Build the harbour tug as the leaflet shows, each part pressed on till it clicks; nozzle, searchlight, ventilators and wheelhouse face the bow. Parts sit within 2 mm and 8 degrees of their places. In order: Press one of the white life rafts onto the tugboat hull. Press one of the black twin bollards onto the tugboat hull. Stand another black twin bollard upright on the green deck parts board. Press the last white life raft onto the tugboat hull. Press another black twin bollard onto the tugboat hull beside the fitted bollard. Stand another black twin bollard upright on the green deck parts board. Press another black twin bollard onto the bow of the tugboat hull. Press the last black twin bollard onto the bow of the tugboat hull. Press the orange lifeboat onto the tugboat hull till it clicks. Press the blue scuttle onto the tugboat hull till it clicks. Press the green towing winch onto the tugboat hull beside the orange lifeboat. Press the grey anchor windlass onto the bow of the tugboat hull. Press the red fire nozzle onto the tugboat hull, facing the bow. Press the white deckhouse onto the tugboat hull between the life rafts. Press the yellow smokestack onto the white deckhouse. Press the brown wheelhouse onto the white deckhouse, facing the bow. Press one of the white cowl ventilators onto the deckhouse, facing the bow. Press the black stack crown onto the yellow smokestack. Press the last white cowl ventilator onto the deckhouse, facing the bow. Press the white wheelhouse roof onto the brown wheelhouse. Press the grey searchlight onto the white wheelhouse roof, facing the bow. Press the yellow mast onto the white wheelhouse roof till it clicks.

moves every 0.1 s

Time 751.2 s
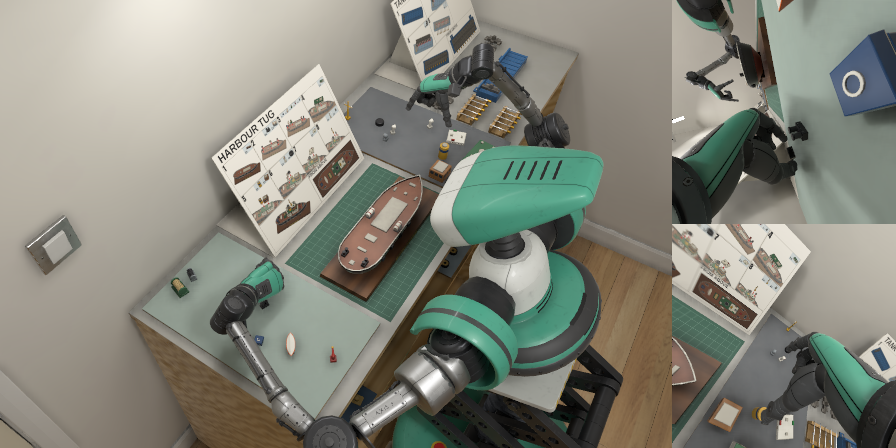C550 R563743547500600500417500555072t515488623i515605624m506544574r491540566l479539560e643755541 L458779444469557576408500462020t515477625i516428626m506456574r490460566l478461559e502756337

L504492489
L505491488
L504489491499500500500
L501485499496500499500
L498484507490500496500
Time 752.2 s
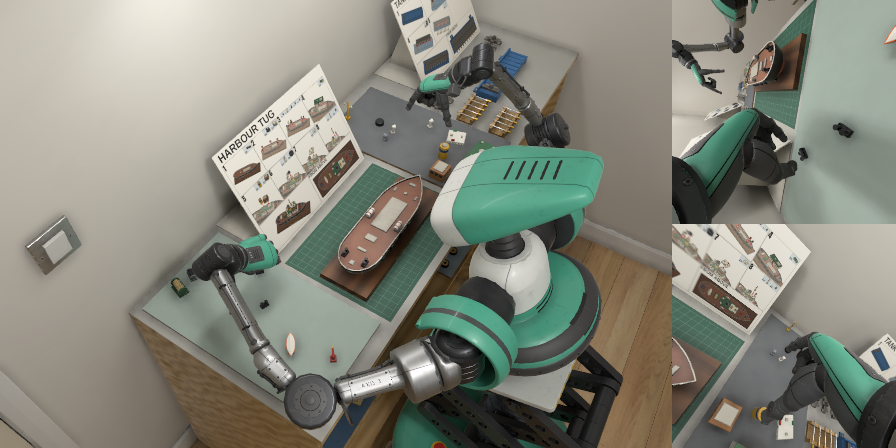C550 R563743547500600500417500555072t515488623i515605624m506544574r491540566l479539560e643754541 L458771446483589542407500462020t515477625i516429626m506456574r490460566l478461559e492750355

L496497515473499489500
L496498516473500489500
L496501516475500491500
L497503515480500493500
L498504511487500496500
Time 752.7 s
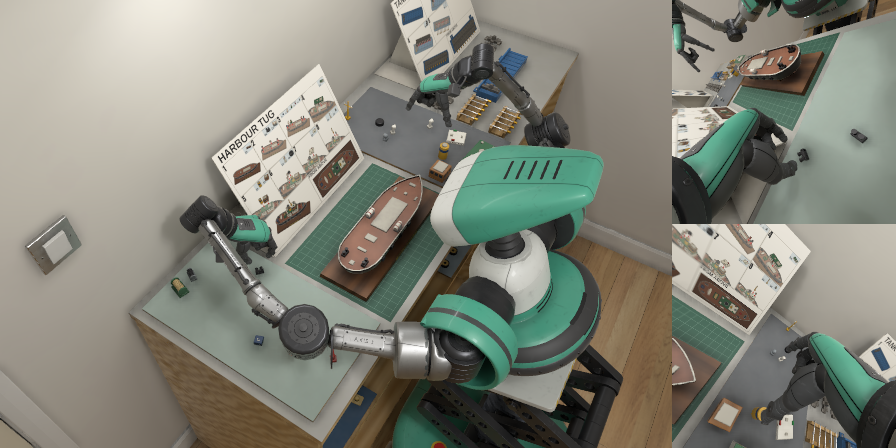C550 R563743547500600500417500555072t515488623i515605624m506544574r491540566l479539560e643754541 L457771452498600505408500462020t515477625i516429626m506456574r490460566l478461559e489742386

L499503506494500498500
hold
hold
hold
hold
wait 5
